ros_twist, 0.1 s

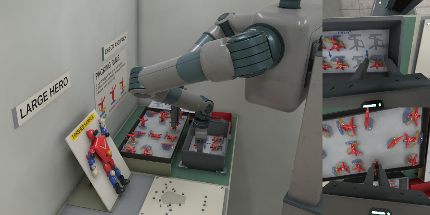R 549 -170 108, 0 0 -100, 7 -100 0, 13. L 367 -88 21, 0 0 -100, -47 88 0, 57. Base. Camera -278 1175 907, 51 -75 -41, -82 -57 2

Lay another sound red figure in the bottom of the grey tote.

right_twist: {linear: {x: 0.000, y: 0.000, z: 0.000}, angular: {x: 0.00, y: 0.00, z: 0.00}}
right_gripper: {position: 0.010}
left_twist: {linear: {x: -0.001, y: 0.011, z: 0.001}, angular: {x: 0.00, y: 0.00, z: 0.00}}
left_gripper: {position: 0.054}
cmd_vel: {linear: {x: 0.000, y: 0.000}, angular: {z: 0.00}}
